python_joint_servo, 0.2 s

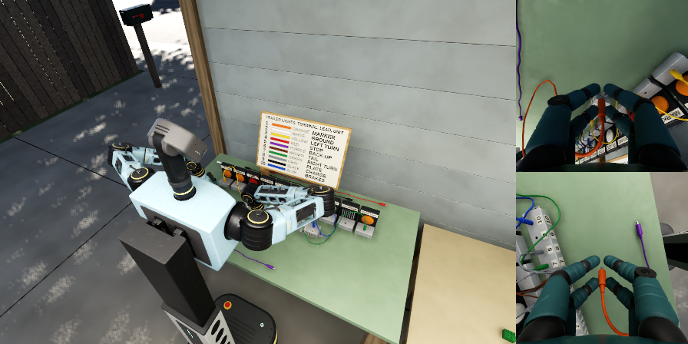R joints 76 30 -107 120 -114 92 112, 323 -114 143, 4 -28 -96, -96 27 -12, 4, tips 19 -10 131, 19 10 131, -19 12 132, -19 -11 131. L joints 90 76 -118 119 -102 48 74, 409 261 149, 18 -25 -95, 88 48 4, 4, tips 19 10 131, 19 -10 131, -19 -12 132, -19 11 132. Torso joints 820. Base. Camera -316 -518 1154, 63 42 -66, 49 -87 -9
right.servo_j([1.330, 0.516, -1.874, 2.097, -1.995, 1.607, 1.957])
right.gripper.move(0.004)
right.move_thumb(0.019, -0.010, 0.131)
right.move_index(0.019, 0.010, 0.131)
right.move_middle(-0.019, 0.012, 0.132)
right.move_ring(-0.019, -0.011, 0.131)
left.servo_j([1.564, 1.322, -2.068, 2.084, -1.786, 0.830, 1.291])
left.gripper.move(0.004)
left.move_thumb(0.019, 0.010, 0.131)
left.move_index(0.019, -0.010, 0.131)
left.move_middle(-0.019, -0.012, 0.132)
left.move_ring(-0.019, 0.011, 0.132)
torso.move(0.820)
base.move(0.000, 0.000, 0.000)

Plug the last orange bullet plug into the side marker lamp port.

right.servo_j([1.305, 0.521, -1.828, 2.108, -2.041, 1.510, 1.992])
right.move_thumb(0.019, -0.010, 0.132)
right.move_index(0.019, 0.010, 0.132)
right.move_middle(-0.019, -0.009, 0.121)
right.move_ring(-0.019, 0.009, 0.122)
left.servo_j([1.552, 1.216, -2.025, 1.969, -1.798, 0.806, 1.520])
left.move_middle(-0.019, 0.006, 0.123)
left.move_ring(-0.019, -0.007, 0.124)
